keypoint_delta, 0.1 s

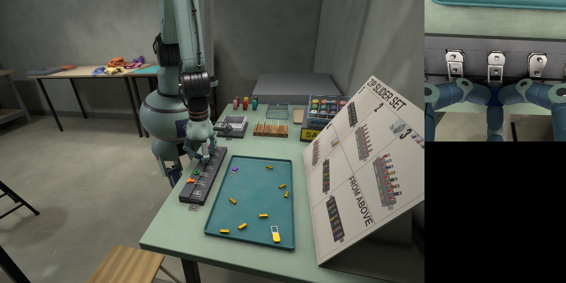R -63 407 628, -1 100 0, -69 -1 -72, 11, tips 0 -14 132, 11 6 132, -12 6 132. Base. Camera 433, -4 48 88, 100 8 0

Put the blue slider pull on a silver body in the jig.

R500501500493500492507500508t500501500i498499499m502499499 B500500500
